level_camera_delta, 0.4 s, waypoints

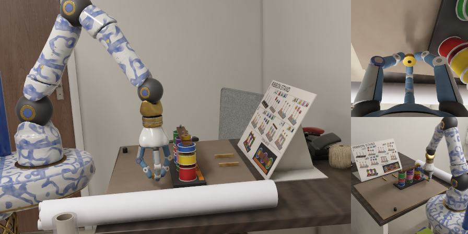R -79 395 1108, 0 100 0, 94 0 -34, 24, tips 0 -20 146, 17 10 146, -18 10 146. Base. Camera 449, -1 20 98, 100 5 0

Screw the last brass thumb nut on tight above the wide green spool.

R519412548500467500486t500507497i491495496m509495496 B500500500
